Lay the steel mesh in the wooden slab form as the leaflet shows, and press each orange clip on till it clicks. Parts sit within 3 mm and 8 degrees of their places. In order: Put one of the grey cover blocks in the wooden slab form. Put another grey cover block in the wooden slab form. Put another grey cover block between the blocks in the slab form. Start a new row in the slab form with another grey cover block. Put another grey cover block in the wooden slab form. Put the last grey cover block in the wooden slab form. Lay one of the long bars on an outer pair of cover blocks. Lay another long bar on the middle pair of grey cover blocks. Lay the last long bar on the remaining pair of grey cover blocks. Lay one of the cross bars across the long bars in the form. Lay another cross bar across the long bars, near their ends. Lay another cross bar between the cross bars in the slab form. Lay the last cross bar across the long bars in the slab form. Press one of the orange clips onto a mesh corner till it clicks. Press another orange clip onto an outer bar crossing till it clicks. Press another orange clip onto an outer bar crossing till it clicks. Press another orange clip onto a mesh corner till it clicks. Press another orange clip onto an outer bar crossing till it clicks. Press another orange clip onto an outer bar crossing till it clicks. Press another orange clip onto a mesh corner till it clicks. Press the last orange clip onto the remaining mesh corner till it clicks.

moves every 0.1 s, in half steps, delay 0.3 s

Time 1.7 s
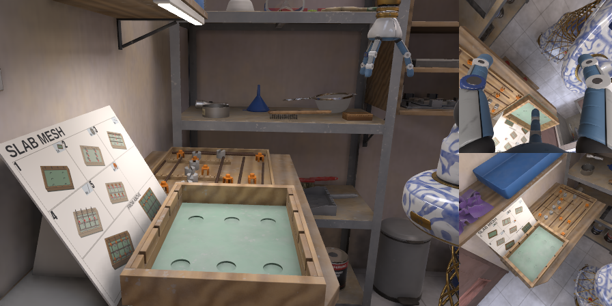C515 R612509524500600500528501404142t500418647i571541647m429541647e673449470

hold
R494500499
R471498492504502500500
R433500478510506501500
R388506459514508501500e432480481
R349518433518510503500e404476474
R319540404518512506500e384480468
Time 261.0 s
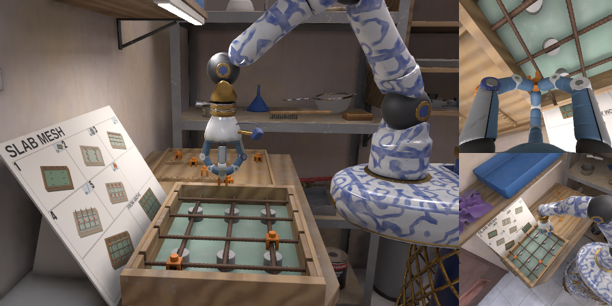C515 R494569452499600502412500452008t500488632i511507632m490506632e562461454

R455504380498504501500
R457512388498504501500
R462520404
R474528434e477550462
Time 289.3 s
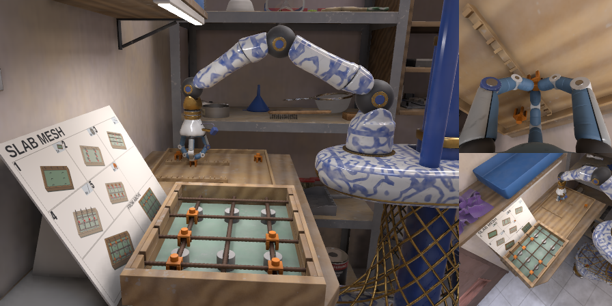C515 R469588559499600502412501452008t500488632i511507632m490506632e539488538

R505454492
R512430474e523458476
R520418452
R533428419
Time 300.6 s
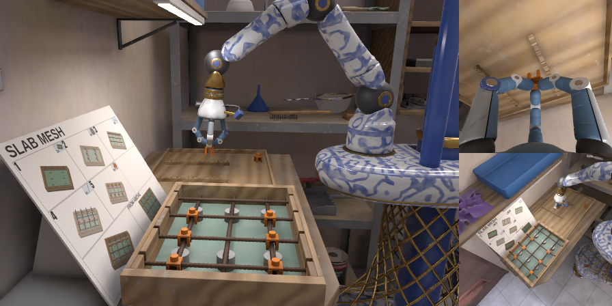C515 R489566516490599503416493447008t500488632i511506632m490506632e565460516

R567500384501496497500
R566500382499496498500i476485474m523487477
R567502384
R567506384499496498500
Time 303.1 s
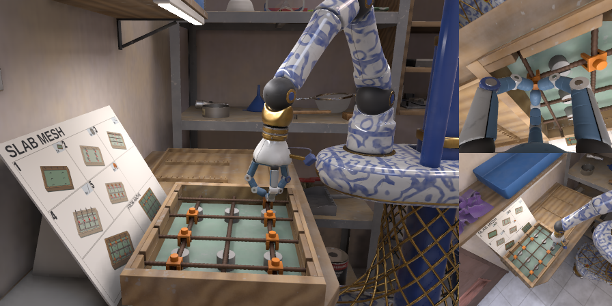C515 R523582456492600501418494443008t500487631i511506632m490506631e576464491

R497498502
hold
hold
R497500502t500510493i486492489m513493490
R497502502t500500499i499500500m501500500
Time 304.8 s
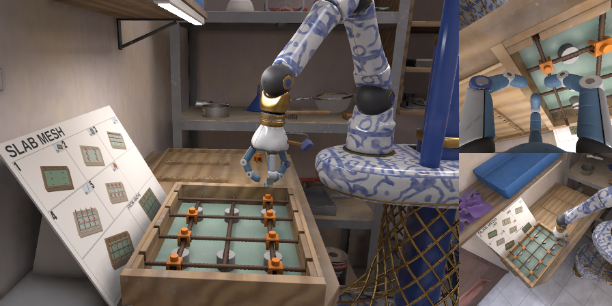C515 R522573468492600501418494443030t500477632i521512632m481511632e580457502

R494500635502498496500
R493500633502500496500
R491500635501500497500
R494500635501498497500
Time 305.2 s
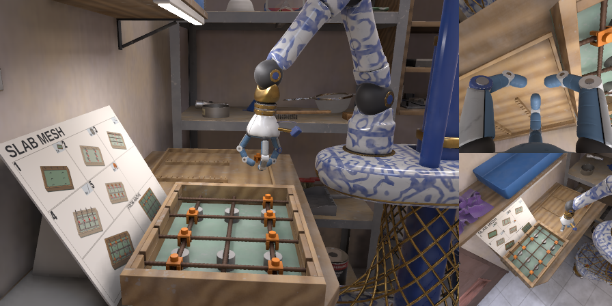C515 R521573496493600501418495442030t500476632i520512632m481511632e580453514

R498500635501498497500
R504500633501500497500
R513500633501500497500
R520500633
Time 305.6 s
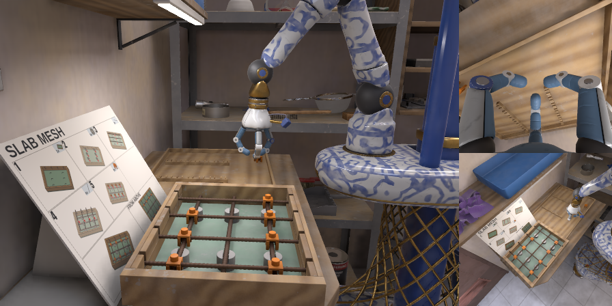C515 R520573524496600501419497442030t500476632i520511632m481511632e579452525

R525500633502500496500
R527504629e488506538
R526522611e477514535
R520540586502498499500
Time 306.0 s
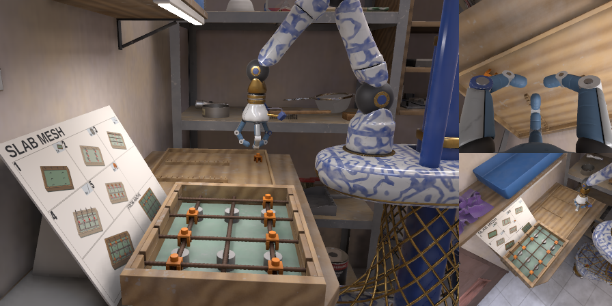C515 R523573551497600500419498441030t500476632i520511632m481511632e578452535

R511548556
R504546526
R501530506
hold
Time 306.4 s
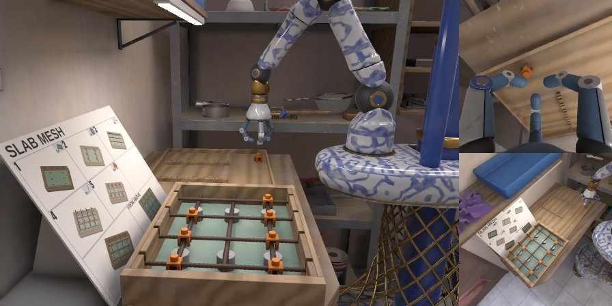C515 R528578573499600501419500441030t500476632i520511632m481511632e572456543

hold
hold
R499508498500502500500t500505500i496498500m504498500
R501518497
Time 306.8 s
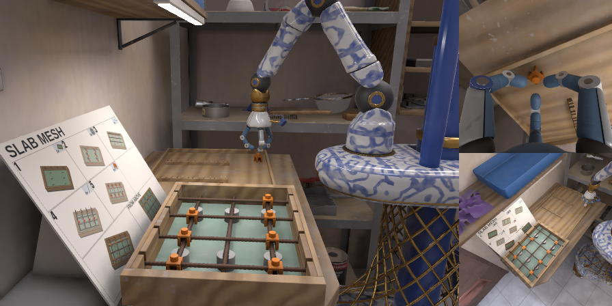C515 R529583575499600501420500441030t500476632i520511632m481511632e570457544

R502524499i496498500m504498500
R500520500t500503500i496498500m504497500
R500512500t500503500i496498500m504497500
Rt500503500i496498500m504497500
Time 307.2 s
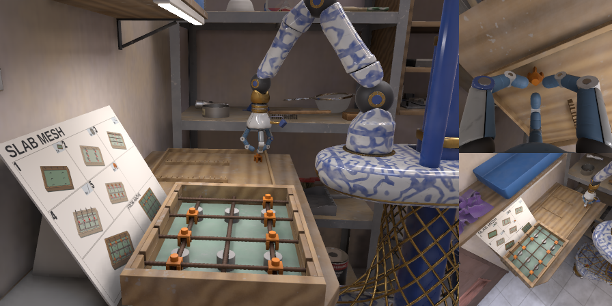C515 R529586574499600501419500441023t500481632i517510632m483510632e568459545

Rt500504500i496497500m504498500
R500500500t500504500i496497500m504498500
Rt500504500i496497500m504498500
Rt500502498i495497497m505497497
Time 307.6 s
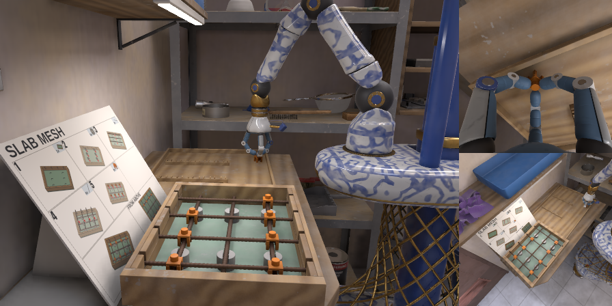C515 R529588574499600501419500441014t500484632i513508632m488507632e567459545

Rt500510493i486492488m514492488
Rt500516486i478487477m522487477
Rt500518485i476487475m523487475
Rt500518486
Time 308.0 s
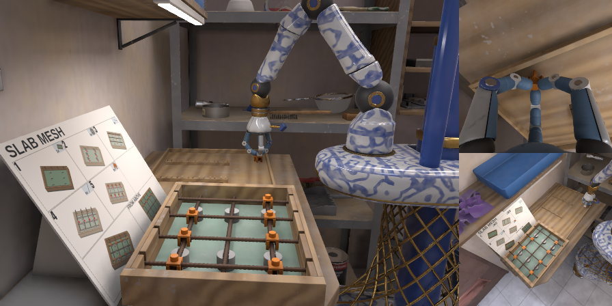C515 R529588574499600501419500441008t500486632i510506632m490506632e567459545

R500496500
R499482498i476486475
R500462496m523486475
R495436484
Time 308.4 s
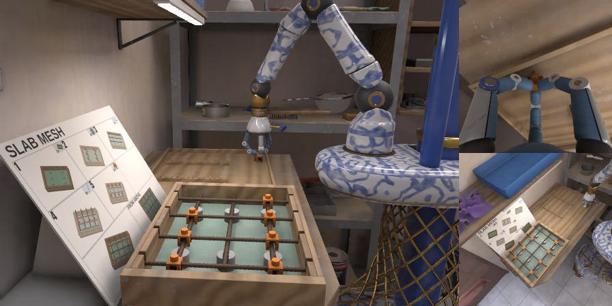C515 R529588574499600501419500441008t500487632i510506632m490506632e567459545

R487418468
R478420445500502500500
R469436423500506500500
R458460401499512498500
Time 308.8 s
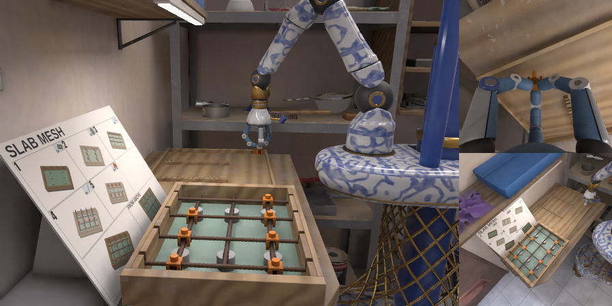C515 R527576571499600501419500441008t500487632i510506632m490506632e575454541

R451480385499516498500
R449494374499518498500
R449498374498518501500
R449500374498518501500
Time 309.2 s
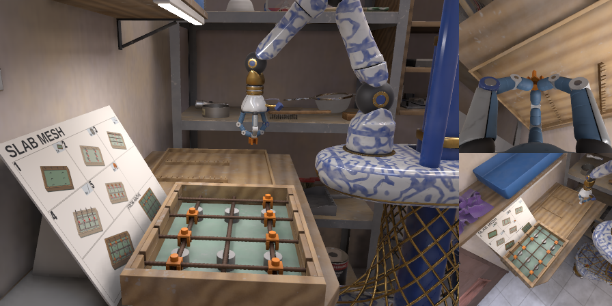C515 R518567549499600502414500449008t500487632i510506632m490506632e579451532

R450500376498518501500
R450500376498518501500e470522443
R450500376498518501500
R449500374498518501500
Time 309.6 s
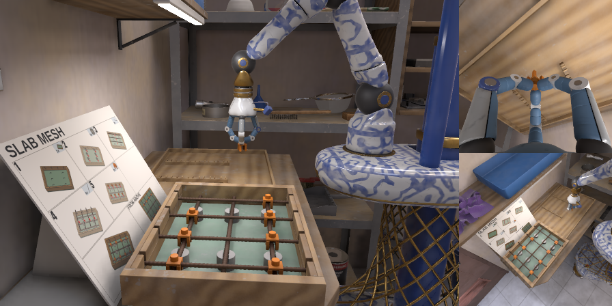C515 R508566526499600502409500460008t500487632i510506632m490506632e574454523

R448502377498518501500
R450502376498518501500
R449500374498518501500
R449502374499518503500
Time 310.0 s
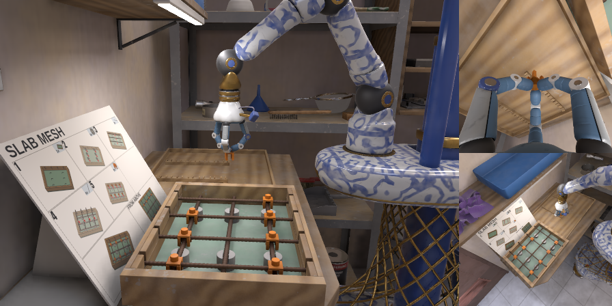C515 R498566500499600502404500472008t500487632i510506632m490506632e566461510

R449506379499516503500
R453516388498512501500
R457528402497508502500
R471538433
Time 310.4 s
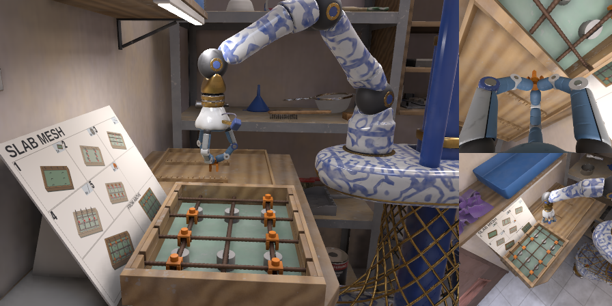C515 R487567474499600502401499484008t500487632i510506632m490506632e559473497

R485540467
R492526491498500501500
hold
R498500501
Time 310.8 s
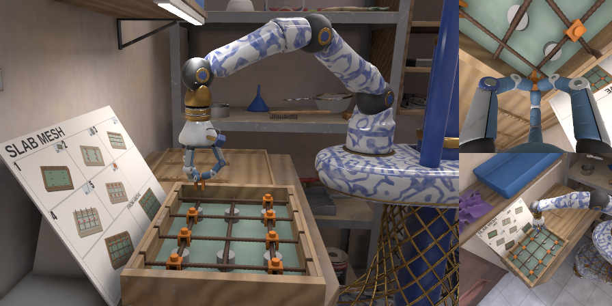C515 R481574459498600501401499488008t500487632i510506632m490506632e552486490

hold
R500502500
R500512500
R501522502501498502500
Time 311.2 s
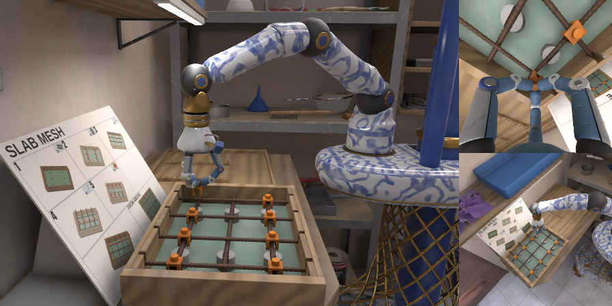C515 R481575458498600501401499488008t500487632i510506632m490506632e552487490

R501530502
R503530501
R500524500
R500518500
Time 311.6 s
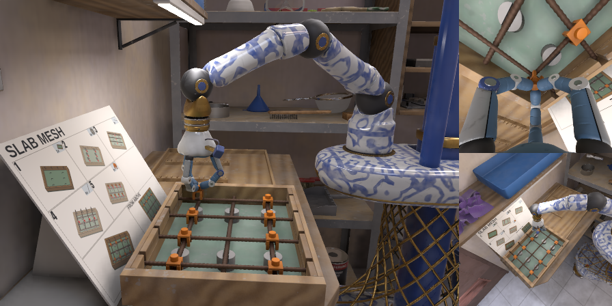C515 R481579459498600501401498487008t500487632i510506632m490506632e551488489

R500518500
R500520500
hold
hold
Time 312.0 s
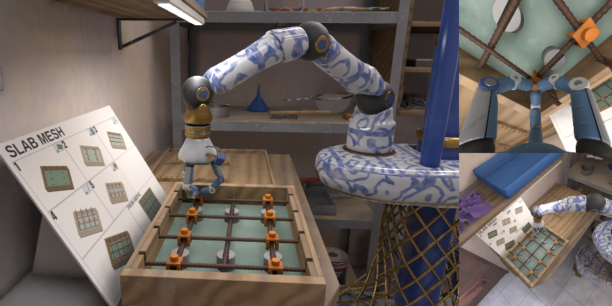C515 R481582458497600501401497487008t500487631i510506632m490506632e551489489

R498508501
R498498501
R500496500
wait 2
R498498501t500510493i486492489m514492489
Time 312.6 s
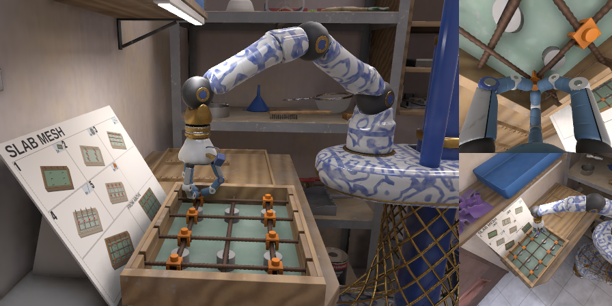C515 R481582458498600501401498487008t500487631i510506632m490506632e551489489

R498498501499500498500t500500499i499500500m501500500
Rt500499500i501500500m499500500
R500500500t500498500i502501500m498501500
Rt500498500m498501500
R500498500t500497500i502502500m498502500
R505486504t500497500i502502500m498502500
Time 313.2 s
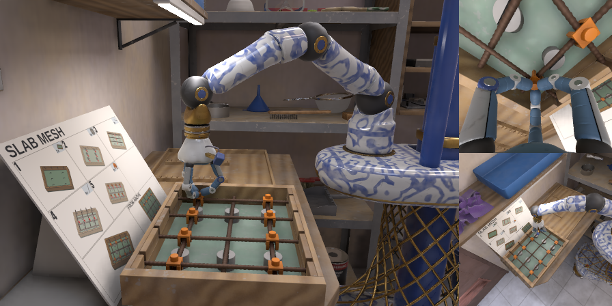C515 R481582458498600501401499487011t500485632i512506633m489506633e551489489

R514470508t500498500i503502500m497502500
R533450520t500500501
R553440533m498501500
R572432545e568408526
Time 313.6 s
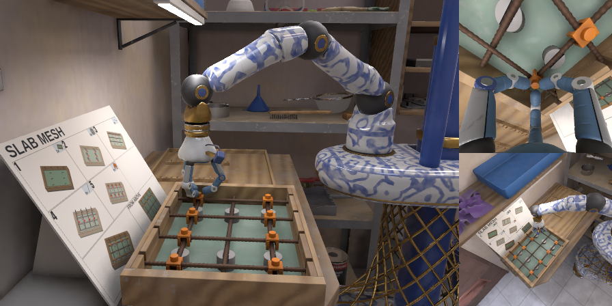C515 R482579459498600501401498487017t500482632i514508633m487508632e552487490

R583428552e578408532
R583432552
R573442547
R557458535
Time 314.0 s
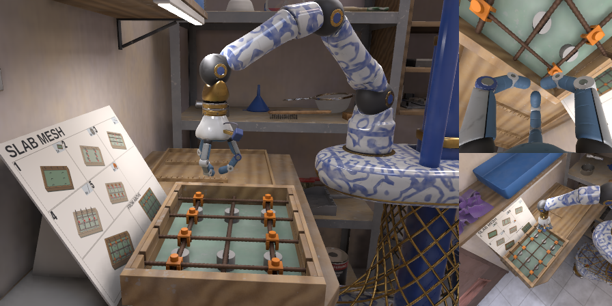C515 R495566468498600500401498487019t500482633i515509633m485509632e565469495

R539470525
R520484514
R508494505
hold
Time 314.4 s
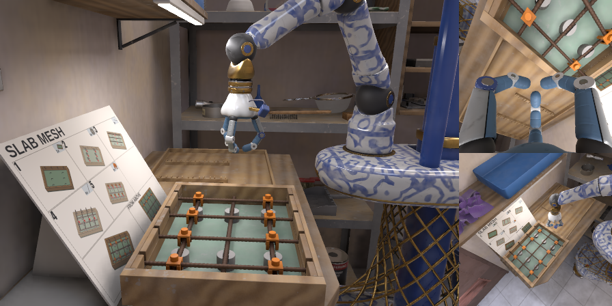C515 R508556475498600500401498487019t500482633i515509633m485509633e577458503

hold
Rt500498500i502501500m498501500
Rt500492500i507504500m493504500
Rt500487501i511506500m489506500
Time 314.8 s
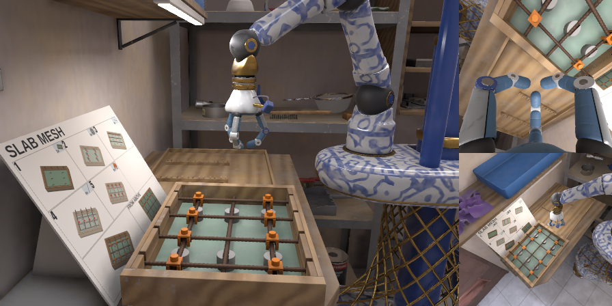C515 R509555476499600501401499487019t500482633i515509633m485509633e577457503

hold
Rt500494500
Rt500498499
Ri501501500
hold
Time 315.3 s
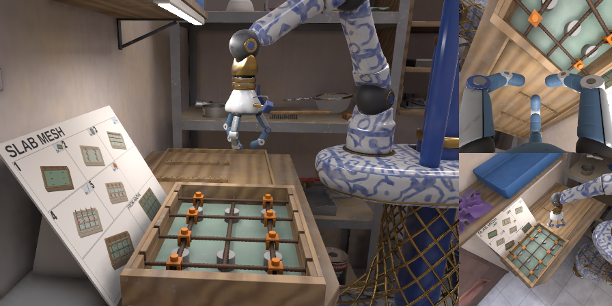C515 R509556476499600501401499487042t500470634i525514633m475514633e577457503

hold
hold
hold
hold
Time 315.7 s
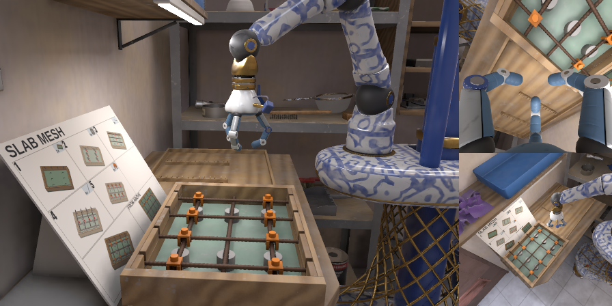C515 R509556476499600501401499487045t500469633i526515633m474515633e577457503

hold
hold
hold
hold
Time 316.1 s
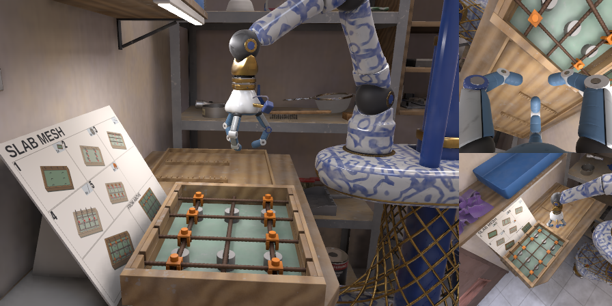C515 R509556476499600501401499487045t500469633i526515633m474515633e577457503

done
